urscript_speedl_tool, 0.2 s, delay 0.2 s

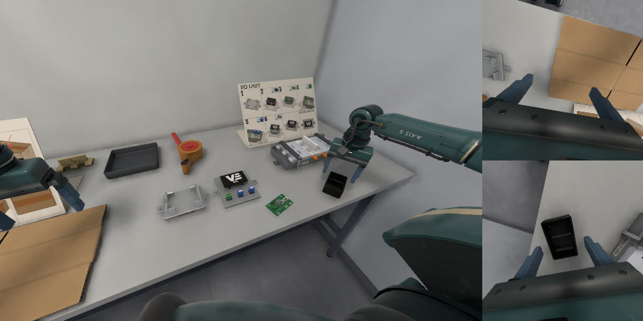R 341 400 440, 0 100 0, -82 0 58, 80. L -416 308 215, 0 100 0, -93 0 -37, 110. Base. Camera 466, 0 61 79, 100 0 0

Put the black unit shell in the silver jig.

speedl(in_tool([0.002, -0.002, 0.013, 0.00, 0.00, 0.00]), a=5) # right
rq_move(70) # right
speedl(in_tool([0.000, 0.000, 0.000, 0.00, 0.00, 0.00]), a=5) # left
rq_move(0) # left
set_base([0.000, 0.000, 0.00])
